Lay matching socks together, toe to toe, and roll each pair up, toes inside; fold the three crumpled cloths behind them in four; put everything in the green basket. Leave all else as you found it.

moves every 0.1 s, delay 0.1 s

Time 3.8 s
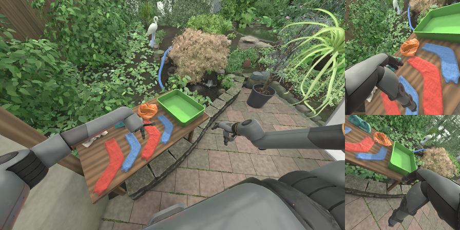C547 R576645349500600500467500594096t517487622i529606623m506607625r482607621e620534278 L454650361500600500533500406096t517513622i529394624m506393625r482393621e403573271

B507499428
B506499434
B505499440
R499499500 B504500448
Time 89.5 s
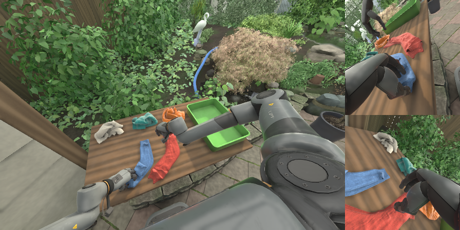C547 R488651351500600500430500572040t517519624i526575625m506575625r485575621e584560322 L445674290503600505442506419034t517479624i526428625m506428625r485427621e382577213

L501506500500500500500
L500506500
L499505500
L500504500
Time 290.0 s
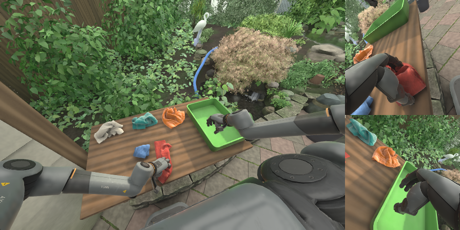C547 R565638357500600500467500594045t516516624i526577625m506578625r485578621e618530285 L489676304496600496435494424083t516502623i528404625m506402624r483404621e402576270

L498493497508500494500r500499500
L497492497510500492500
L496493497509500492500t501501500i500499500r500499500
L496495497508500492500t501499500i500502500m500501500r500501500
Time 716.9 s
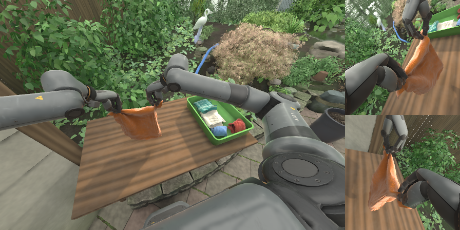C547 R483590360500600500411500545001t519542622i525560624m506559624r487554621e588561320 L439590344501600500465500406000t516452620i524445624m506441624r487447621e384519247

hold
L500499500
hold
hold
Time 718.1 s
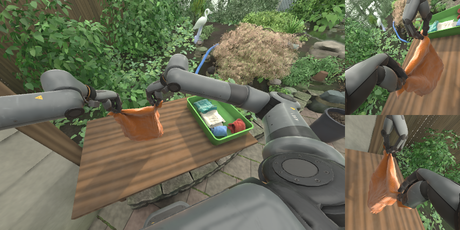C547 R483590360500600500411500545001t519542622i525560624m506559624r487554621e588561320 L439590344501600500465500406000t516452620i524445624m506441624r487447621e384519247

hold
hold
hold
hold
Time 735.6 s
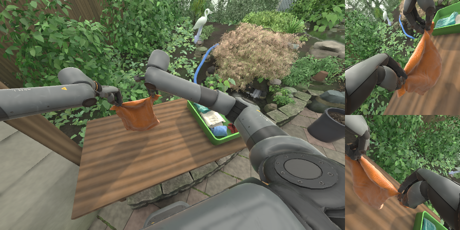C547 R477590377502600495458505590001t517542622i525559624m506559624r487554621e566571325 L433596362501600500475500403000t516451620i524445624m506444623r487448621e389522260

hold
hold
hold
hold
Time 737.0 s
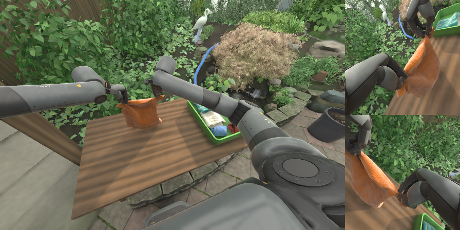C547 R482598386501600496455504589001t517542622i525559624m506559624r487554621e570573323 L438598369501600500475500403000t516451620i524445624m506444623r487448621e394524267

R496510498501499500500 L496503499
R492510496501498500500 L492503497
R489510495 L489503496
R488509494500499501500 L488504495
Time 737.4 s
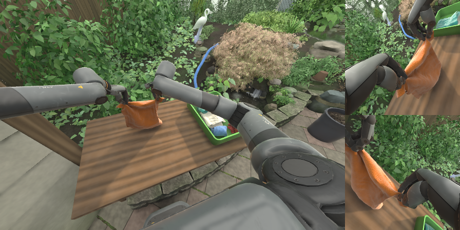C547 R481602386501600498453503588001t518542622i525559624m506559624r487554621e569575323 L437600369500600500475500403000t516451620i524445624m506444623r487448621e394524267

R487508493501498501500 L487505495
R488506494 L487504494
R487504493501498500500 L487503494
R486504491 L487504493
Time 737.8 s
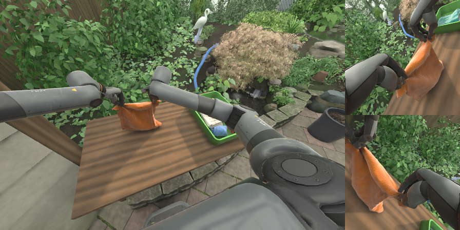C547 R475606383500600499451501587001t518542622i525559624m506559624r487554621e567577322 L432602367501600500475500403000t516451620i524445624m506444623r487448621e391525264

R486504491500498500500 L486504491
R485503490500498501500 L485504490
R485502489501498501500e493500501 L485504489e494497489
R486502489 L486505488
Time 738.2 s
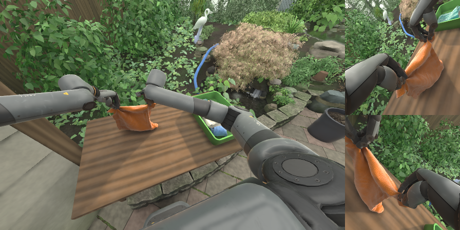C547 R469608380500600499448501586001t518542622i525559624m506559624r487554621e563579322 L426603363501600500475500403000t516451620i524445624m506444623r487448621e388526260

R486502489500498500500 L486504489
R487503489500498500500 L487505489
R489503489500498500500 L489505489
R490504488500498500500 L490506488
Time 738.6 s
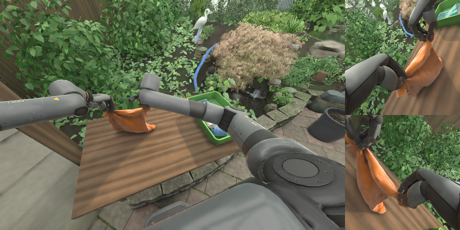C547 R463609375500600500446500584001t518542622i525559624m506559624r487554621e560579323 L420606359501600500475500403000t516451620i524445624m506444623r487448621e385526255

R492504487500498500500 L491507487499501500500
R493504486500497500500 L492508486
R493505485500497500500 L493508485500501500500
R493505485500497500500 L494508485500502500500
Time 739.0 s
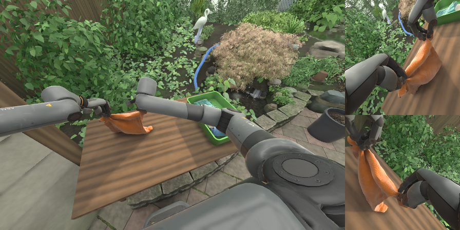C547 R459611370500600500443500582001t518542622i525559624m506559624r487554621e558581322 L415609353501600499474500403000t516451620i524445624m506444623r487448621e383526250

R494504486500497500500 L495507486
R496504488 L496507488500501500500
R497503490500499500500 L497505491500501500500
L499502495
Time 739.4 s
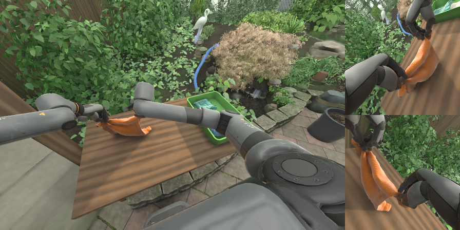C547 R456613364500600500440500580001t518542622i525559624m506559624r487554621e558583321 L413612347501600500472500404000t516451620i524445624m506444623r487448621e381527246

R500500499
L500500500
L500500500
hold
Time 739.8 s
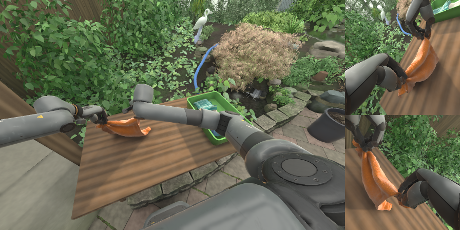C547 R456613362500600500440500580001t518542622i525559624m506559624r487554621e557583321 L413613346501600500471500404000t516451620i524445624m506444623r487448621e381527244

hold
hold
hold
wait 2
R505493498500498500500 L504494499
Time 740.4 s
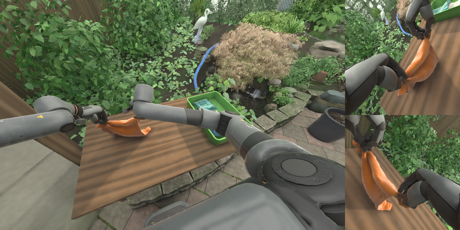C547 R456613362500600500440500580001t518542622i525559624m506559624r487554621e557583321 L413613346501600500471500404000t516451620i524445624m506444623r487448621e381527244

R510485497500496500500 L509487498
R514478496500496500500 L514481497
R517474495500495500500 L517479496e502489497
R518473494500494500500 L518479496
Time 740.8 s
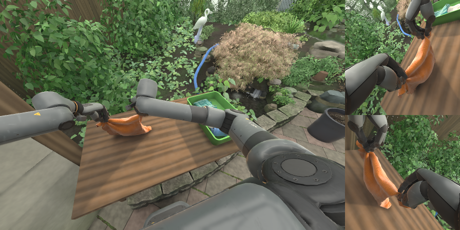C547 R460606361500600500436500577001t518542622i525559624m506559624r487554621e561581321 L417607345501600500471500404000t516451620i524445624m506444623r487448621e381526243

R519474494499495500500 L518479496
R520478495499495500500e519489501 L519482496
R520483495500496500500 L520487496
R520489494500497500500 L520492495
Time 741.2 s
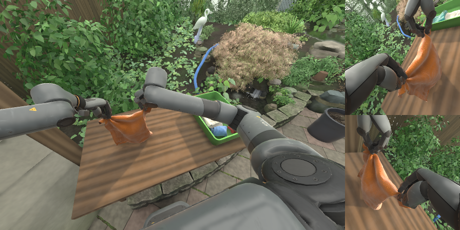C547 R469596359500600500430500571001t518542622i525559624m506559624r487554621e569577322 L425599343501600500471500404000t516451620i524445624m506444623r487448621e382522242

R521494494499497499500 L521495495
R522495494 L522496494500501500500
R523496493500498500500 L523497494
R524496493500497500500 L524497493500501500500
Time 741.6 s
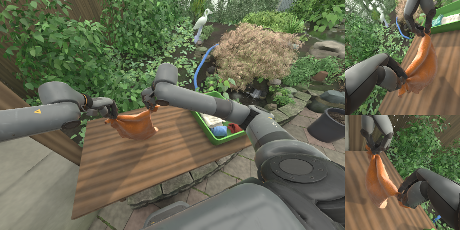C547 R478593356500600500427500569001t518542622i525559624m506559624r487554621e578575319 L434596341500600500471500404000t516451620i524445624m506444623r487448621e382521243

R524496493 L525498492
R524497493500498500500 L524498493500501500500
R523498493 L523498493e504498508
R521498494499499500500 L522498494500501499500e504497507
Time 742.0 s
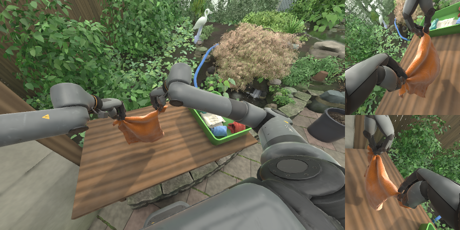C547 R489592353500600500425500566001t518542622i525559624m506559624r487554621e588574315 L445595338500600500469500405000t516451620i524445624m506444623r487448621e383521246

R520498495499499500500 L520499495e504498508
R518499496 L518500495500501500500
R515500497 L516500496
R513502498 L513502497
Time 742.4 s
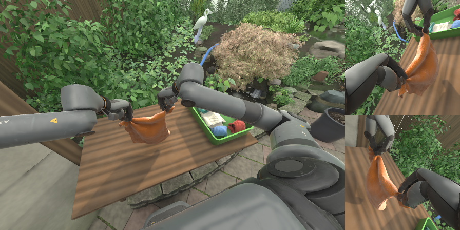C547 R497591351499600500424500566001t518542622i525559624m506559624r487554621e597573309 L453595335501600500468500405000t516451620i524445624m506444623r487448621e384520249

R512506498 L511505498
R511512498500501499500 L511510499
R509515499500502500500 L510513499
R507516499500502500500 L507514499
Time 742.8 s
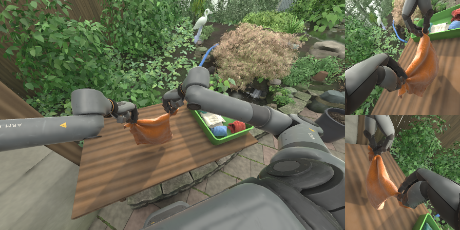C547 R502594350500600500425500566001t518542622i525559624m506559624r487554621e602572305 L458598335501600500468500405000t516451620i524445624m506444623r487448621e385522253

R505515500500502500500 L504513499
R500514500 L500512501
R496513502500502500500 L496512502
R491513504 L491511504
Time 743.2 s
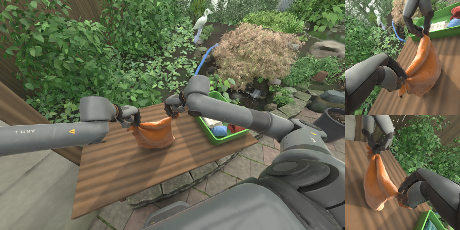C547 R503601350500600500427500568001t518542622i525559624m506559624r487554621e603574302 L460604335501600500468500405000t516451620i524445624m506444623r487448621e385526256

R488512506500502500500 L488511506
R485512507 L485510508
R483512507500502500500 L484510508
R484511507 L483509507
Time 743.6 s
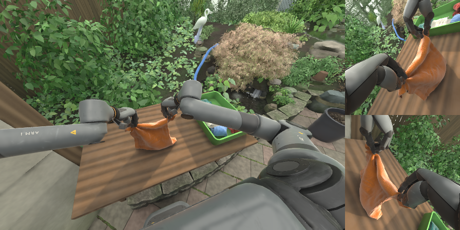C547 R498607353500600499429500570001t518542622i525559624m506559624r487554621e599578304 L454608338501600500468500405000t516451620i524445624m506444623r487448621e385528255

R484510507501502500500 L484508507
R484510507 L484508507e499498498
R484510507500501500500 L484508506e500499499
R483509507500501500500 L482506507
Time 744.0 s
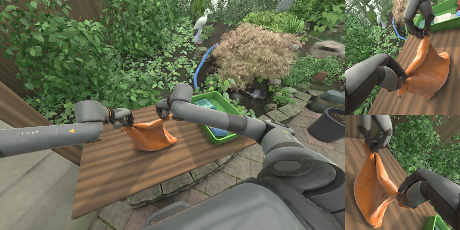C547 R491611356500600500431500572001t518542622i525559624m506559624r487554621e592582308 L447612341501600500468500405000t516451620i524445624m506444623r487448621e384529254

R482509507500502500500 L481507507
R481509506 L481506507
R481509507500501500500 L481506507500499500500
R481508507501502500500 L481506506
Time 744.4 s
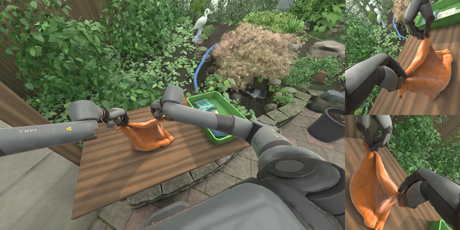C547 R483615359501600499432501573001t518542622i525559624m506559624r487554621e584585311 L439615344501600500468500405000t516451620i524445624m506444623r487448621e384529253

R481507507 L481506507
R482506506500501501500 L482505507
R482505506500501501500 L482504507500499500500
R482504507 L482503507
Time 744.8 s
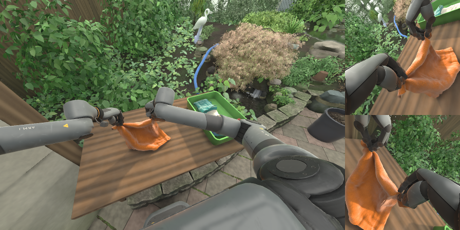C547 R475618362500600500434500575001t518542622i525559624m506559624r487554621e576587313 L431618347501600500469500405000t516451620i524445624m506444623r487448621e383530253

R482504508500501500500 L483503507
R482504508500501500500 L482504507
R482503507500501500500 L481504507500499501500
R482502507501502500500 L482503508e503495504
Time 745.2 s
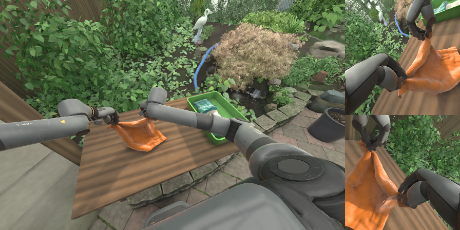C547 R466620366500600499435501576001t518542622i525559624m506559624r487554621e567588316 L423619350501600499470500405000t516451620i524445624m506444623r487448621e384529253

R483502507 L483503508
R485503507 L484502507
R486502506 L486502506500499500500
R487501505500501501500 L488501505
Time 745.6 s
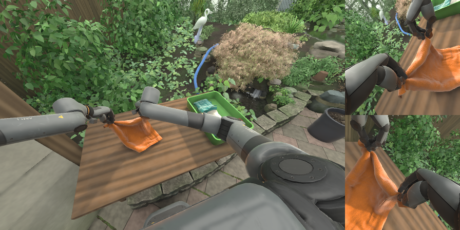C547 R459622369501600500436500577001t518542622i525559624m506559624r487554621e559588318 L416621353500600499471500404000t516451620i524445624m506444623r487448621e385528255

R490501504 L490501504
R495501502
hold
hold
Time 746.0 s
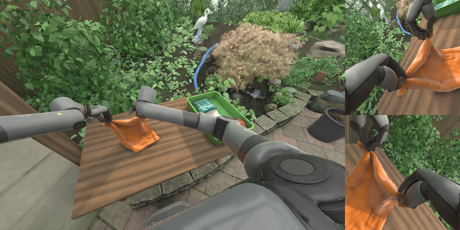C547 R456622370500600500437500577001t518542622i525559624m506559624r487554621e555587318 L412621355501600500471500404000t516451620i524445624m506444623r487448621e386528256

L500500500
hold
hold
hold
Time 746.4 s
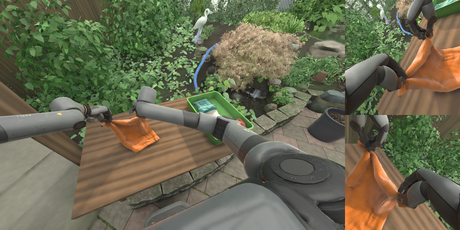C547 R456622370500600500437500577001t518542622i525559624m506559624r487554621e555587318 L412621355501600500471500404000t516451620i524445624m506444623r487448621e385528256

R503493502e503494504 L504498501
R507487503500499500500 L508497503500499500500
R509482505 L512496506
R511479506500498500500 L514496507500498500500
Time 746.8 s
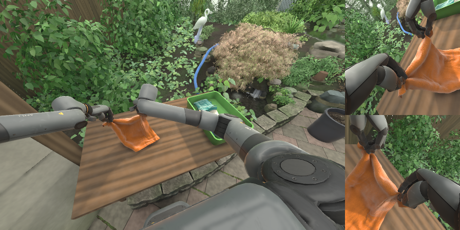C547 R458619371500600500436500577001t518542622i525559624m506559624r487554621e557585319 L414621356501600500472500404000t516451620i524445624m506444623r487448621e386528257

R512477507500498500500 L513495507
R512479506500498499500 L513495506500498500500
R512480506500498500500 L514494507500498500500
R513481506500498500500 L515493507500498500500
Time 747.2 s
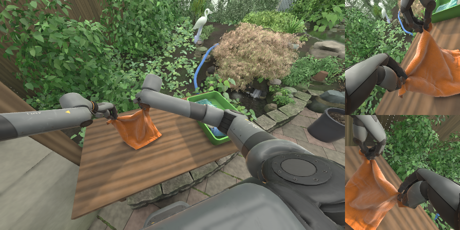C547 R463609374500600500434500575001t518542622i525559624m506559624r487554621e560582321 L420619359501600499475500403000t516451620i524445624m506444623r487448621e387529260

R515482507499498500500 L515491507501498500500
R515483507499497500500 L516490506501497500500
R514483506500497500500 L515490506500497500500e506495507
R514483506500498500500 L513489506500498500500
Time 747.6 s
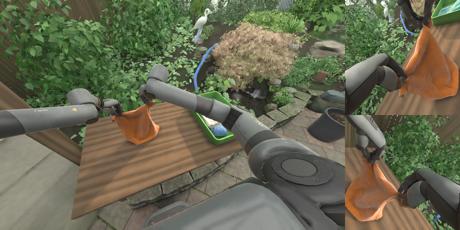C547 R469602377500600500431500572001t518542622i525559624m506559624r487554621e564578322 L427615362500600500478500402000t516451620i524445624m506444623r487448621e389529262

R512486505500498500500 L511488505500498500500
R510488505500498500500 L509487504500498500500
R507489504500498499500 L506487504500498500500
R506490504 L504486503
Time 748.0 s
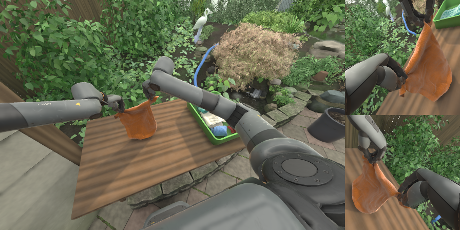C547 R474596379500600500429500570001t518542622i525559624m506559624r487554621e568576323 L431609364500600500481500402000t516451620i524445624m506444623r487448621e391526264

R505491503500499500500 L503484503500499500500
R504492503500498500500 L503483503500498500500
R504493503 L502483502
R503494503500499500500 L502484502500499500500
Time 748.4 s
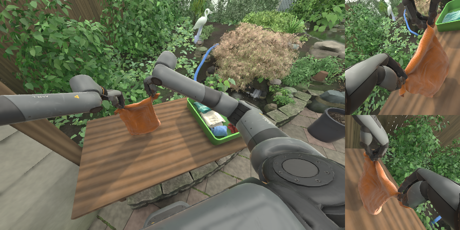C547 R476592381500600500427500569001t518542622i525559624m506559624r487554621e569573324 L433603365500600500484500401000t516451620i524445624m506444623r487448621e392524264

R502495502 L501486501
R502496501500499500500 L501490501
R502497501 L501494501
Le502496501
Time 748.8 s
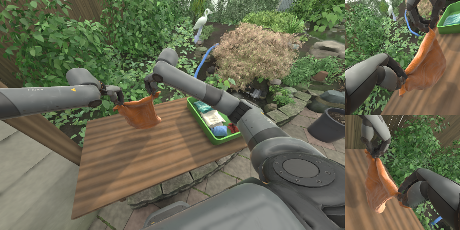C547 R477590381500600500426500568001t518542622i525559624m506559624r487554621e569572324 L433598366501600500484500401000t516451620i524445624m506444623r487448621e392521264

R500500500 L500500500500499500500
hold
L500500499
hold
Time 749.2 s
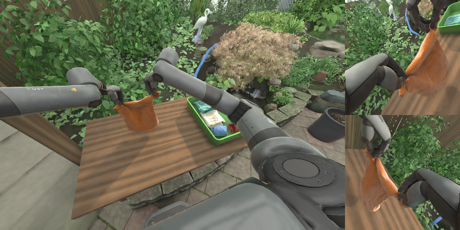C547 R477590382500600500426500568001t518542622i525559624m506559624r487554621e569572324 L433598366501600500485500401000t516451620i524445624m506444623r487448621e393520264

hold
hold
hold
hold
